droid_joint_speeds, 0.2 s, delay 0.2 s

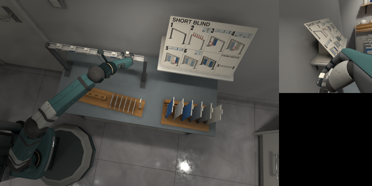R joints -49 40 46 32 68, 562 628 400, -2 82 -57, 100 2 -1, 6, tips 15 32 124, 15 62 125, 6 44 64. Torso joints 474. Base. Camera 682 165 1316, -3 27 -96, 99 14 1

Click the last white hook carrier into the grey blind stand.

[-0.01, -0.14, 0.43, -0.40, 0.08, 1.00, 0.000, 0.000, 0.000, 0.000, 0.000, 0.000, 0.000, 0.000, 0.000, 0.000, 0.000, 0.000, 0.00]
